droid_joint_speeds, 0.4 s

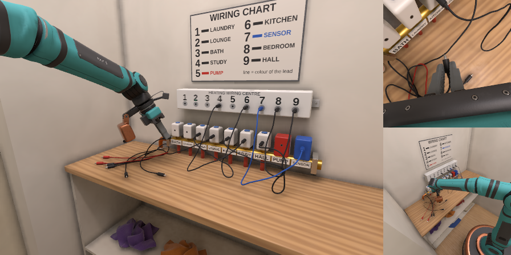R joints -6 6 103 -29 60 -125, 757 -25 133, 27 -39 -88, -62 -77 16, 11. Camera 80 -456 366, 88 41 -25, 42 -91 -2

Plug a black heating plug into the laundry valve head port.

[0.17, 0.14, -0.13, 0.34, -0.36, -1.16, 1.00]
